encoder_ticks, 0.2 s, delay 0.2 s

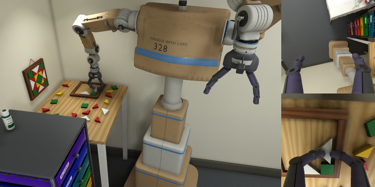R joints -27 81 -92 84 29 -4 -13, -110 -576 21, 0 0 -100, -21 98 0, 9, tips 0 -15 130, 0 11 131. L joints 137 22 -123 85 -84 44 -127, 409 257 480, 0 0 -100, 0 -100 0, 126, tips 0 75 146, 0 -74 147. Torso joints 655. Base. Camera 1058 190 840, -80 -29 -53, -36 93 3
1743,2966,998,3008,2381,2008,1896,9,0,-15,130,0,11,131,3609,2295,654,3016,1095,2546,603,126,0,75,146,0,-74,147,655,0,0,2048

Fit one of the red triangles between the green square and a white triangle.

1729,3019,982,3072,2409,1999,1776,23,0,-20,130,0,20,131,3609,2295,654,3016,1095,2546,602,126,0,75,146,0,-74,147,655,0,0,2048
